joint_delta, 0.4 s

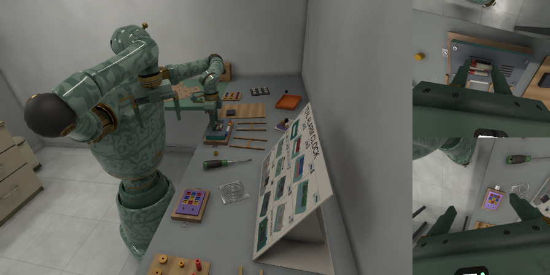R joints 147 49 -91 127 -90 121 -86, 347 -182 1081, -1 0 -100, 82 57 -1, 110. L joints 107 51 -91 134 127 -110 122, 392 188 880, 0 1 -100, -6 100 1, 43. Torso joints 203. Base. Camera 750 -757 1404, -34 79 -51, 94 33 -12

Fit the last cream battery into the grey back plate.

R500501500500500500500500 L490501498503481513513494 B500500500
